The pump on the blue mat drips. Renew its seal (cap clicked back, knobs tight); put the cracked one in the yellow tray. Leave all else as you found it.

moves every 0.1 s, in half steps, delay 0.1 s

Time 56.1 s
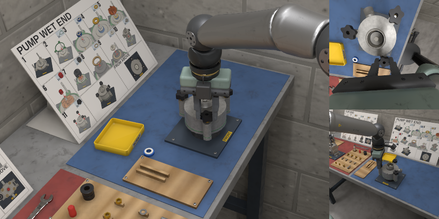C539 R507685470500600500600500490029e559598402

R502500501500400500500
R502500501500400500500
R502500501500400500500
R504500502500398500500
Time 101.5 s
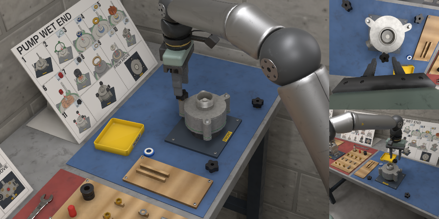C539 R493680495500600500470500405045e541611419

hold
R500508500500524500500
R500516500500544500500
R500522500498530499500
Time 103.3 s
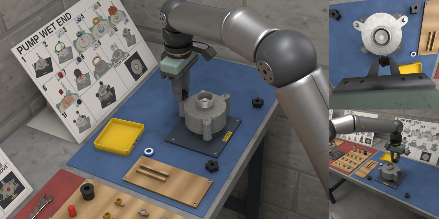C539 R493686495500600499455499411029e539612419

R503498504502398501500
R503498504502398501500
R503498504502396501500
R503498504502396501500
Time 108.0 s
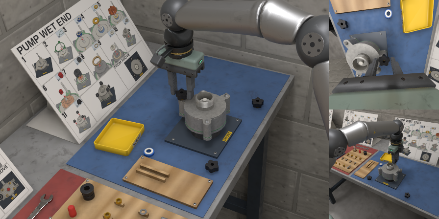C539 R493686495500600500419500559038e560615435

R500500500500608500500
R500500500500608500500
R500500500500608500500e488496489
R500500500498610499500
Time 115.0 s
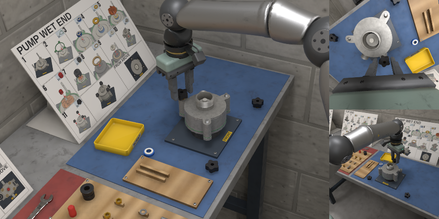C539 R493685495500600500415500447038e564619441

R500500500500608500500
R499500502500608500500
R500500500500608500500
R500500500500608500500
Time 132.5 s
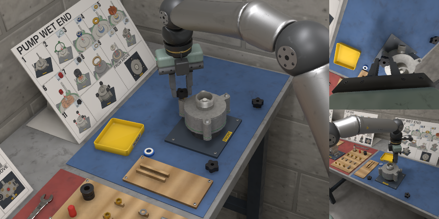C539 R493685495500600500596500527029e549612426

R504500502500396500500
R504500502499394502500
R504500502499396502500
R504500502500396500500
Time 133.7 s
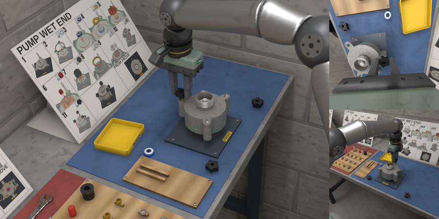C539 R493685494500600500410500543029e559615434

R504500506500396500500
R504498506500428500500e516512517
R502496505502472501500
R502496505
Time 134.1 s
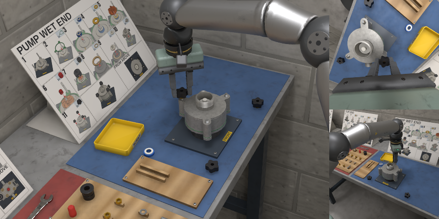C539 R493684495500600499402500482029e562617438

hold
hold
R501500503
hold
R499496502500500500500
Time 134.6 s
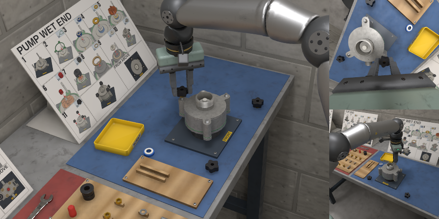C539 R493684495500600500402500482029e563617438

R500490500
R499486511500516500500
R499480529500538500500
R497490555498560499500
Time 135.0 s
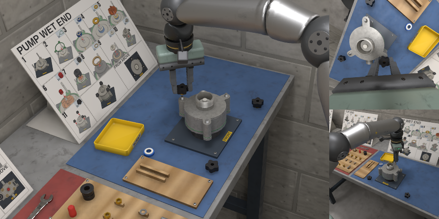C539 R493682496500600500401500486029e562617438

R498502580500580500500
R498522589501590498500
R498534584501590498500
R498552575500590500500
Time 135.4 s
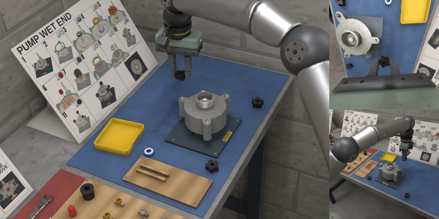C539 R493682512500600499409500542029e553627445

R499568560502592501500
R500578540503588499500
R500582522501582498500
R499570511500556500500
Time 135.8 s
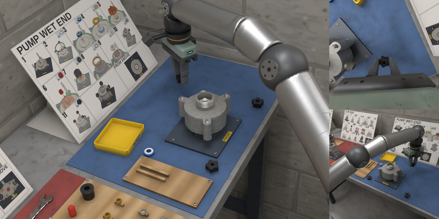C539 R493696525500600500457500590029e546640452

R499554502500522500500
R501532498
R500516500
hold
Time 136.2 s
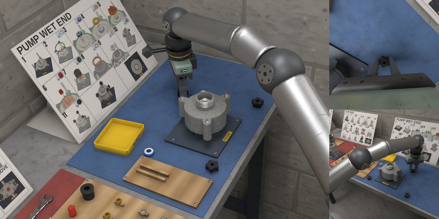C539 R493709526500600499481501598029e545643454

R500502500500500500500
hold
hold
R500502500500500500513
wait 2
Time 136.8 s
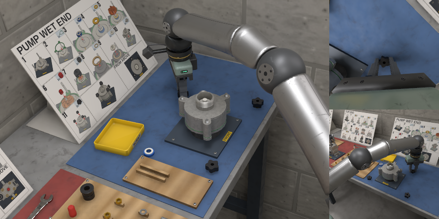C539 R493709526500600500482500598037e546643454

hold
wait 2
R498480499
R499456497500502500521
R504426493500516500500
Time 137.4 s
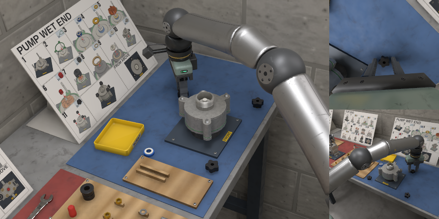C539 R492707526500600500482500598042e545643454

R507406486500532500500
R513404466500538500500e519446471
R521414446500538500500
R531432426500536500500
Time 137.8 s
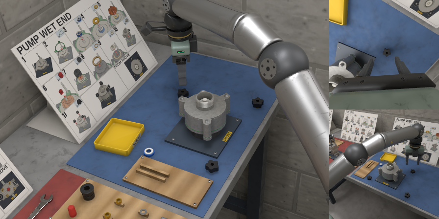C539 R494689522500600500501500600063e547635449

R534454410498538499500
R539476401498538499500
R537490400500536500500
R535500408500534500500
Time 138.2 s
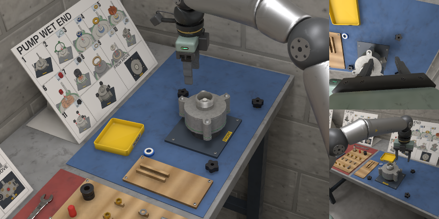C539 R501678503500600500530500595063e557614432

R530504423498528499500
R517504457498516499500
R505500487
hold
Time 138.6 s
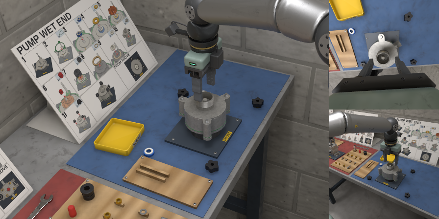C539 R507678487500600501549499587063e563603418

R500500500
R500502500
R498508499
R496516498
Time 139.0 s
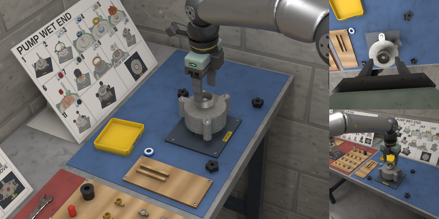C539 R507679487500600500549500587063e563603418

R496524498
R498528499
R501528498
R500526500
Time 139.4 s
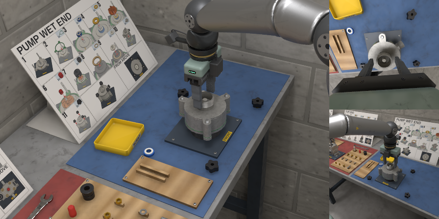C539 R507684487500600500549500587063e562604418

R500518500
R500508500
R500502500
hold
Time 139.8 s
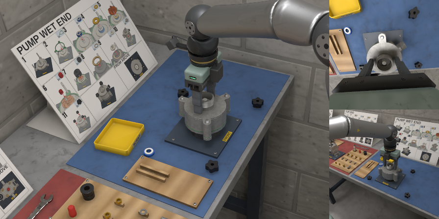C539 R507687487500600500549500587063e562604419

R500500500500500500460
R500500500500500500460
R500500500500500500460
R498500499500500500490
R498500499500500500490
R500500500500500500490
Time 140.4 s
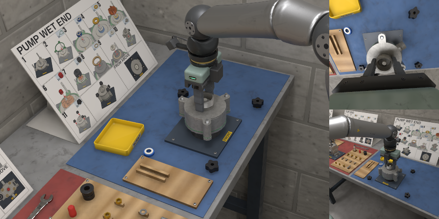C539 R507687487500600500549500587045e562604419

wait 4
R500482500
R500466500
R500456500
R500454500
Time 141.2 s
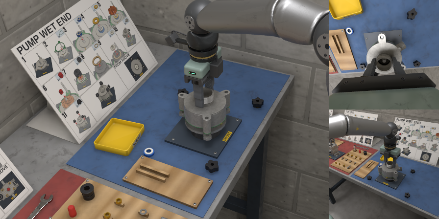C539 R507683487500600500549500587045e562604418

R500454500
R500458500
R500458500
R501460503
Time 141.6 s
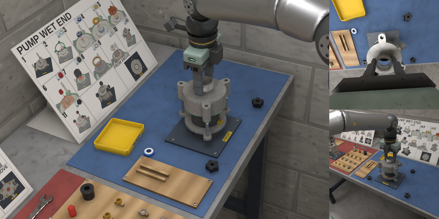C539 R507674487500600500549500587045e563603417

R510466521
R521476542
R531488558
R536494567
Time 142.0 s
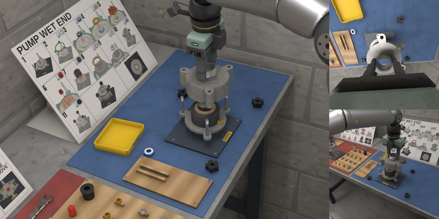C539 R510667493500600500549500587045e563604419

R536496570
R536500570e508532551
R536506567e507534553
R535516565
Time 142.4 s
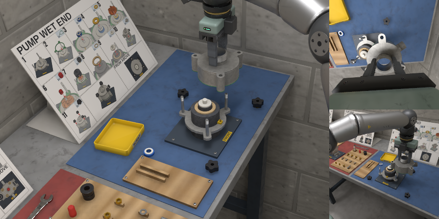C539 R518668508500600500549500587045e563610429

R528534555
R524552546
R518564531500500500500
R511570519
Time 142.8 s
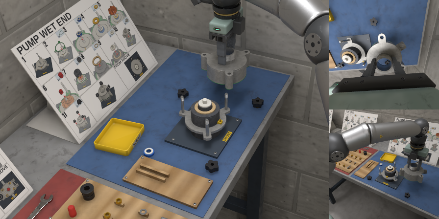C539 R524677520500600500549500587045e564617438

R506572510
R502568505
R502552501
R500534500
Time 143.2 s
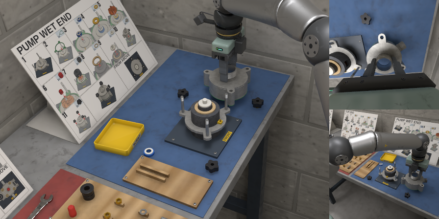C539 R525693522500600500549500587045e565620442

R501524498
R499522497
R500514500
R500506500
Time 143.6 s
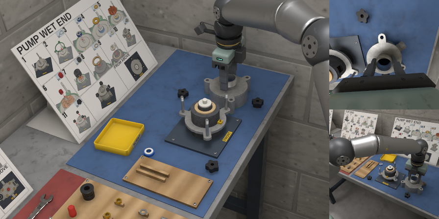C539 R525699522500600500549500587045e565621443

hold
hold
R500498500
hold
hold
hold
R500500500500500500514
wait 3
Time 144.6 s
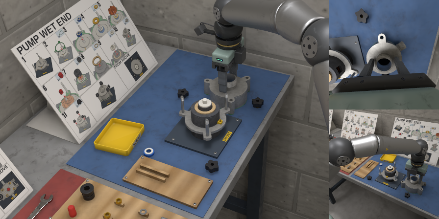C539 R525699522500600500549500587059e565621443

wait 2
R500488500
R500476500
R500466500
R499460497500500500529
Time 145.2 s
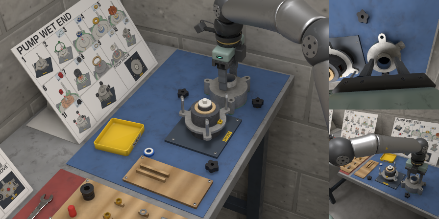C539 R525697522500600500549500587059e565621443

R492448485
R484440470
R472448448
R464464433
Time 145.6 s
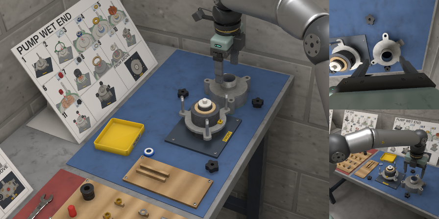C539 R524685519500600500549500587088e564617438

R461478427
R460488424
R459494421
R460498424
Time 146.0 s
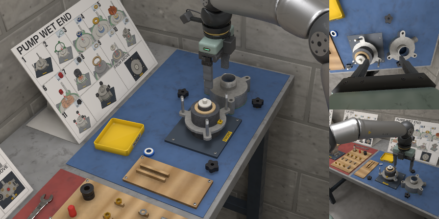C539 R515680503500600500549500587088e563609427

R465502431
R472504445
R484504470
hold
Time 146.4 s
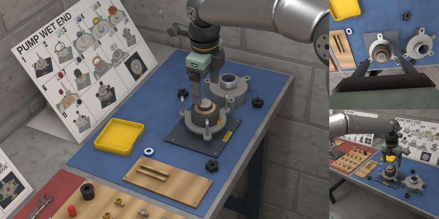C539 R508680488500600500549500587088e562604418

hold
hold
R500518500
R500538500
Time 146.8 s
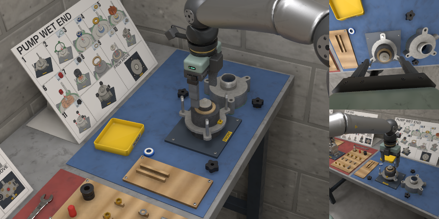C539 R507680487500600500549500587088e562603417

R500546500
R500544500
R500542500
R503536499
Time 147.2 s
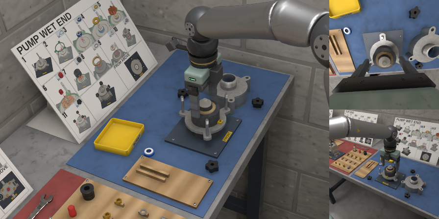C539 R507689487500600500549500587088e561605419

R503522499
R500512500
hold
hold
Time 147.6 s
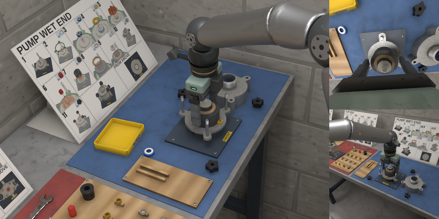C539 R507695486500600500549500587088e561605421

R500498500500502500460
R500500500500502500460e506502505
R500500500499500502460
R500500500499498502490
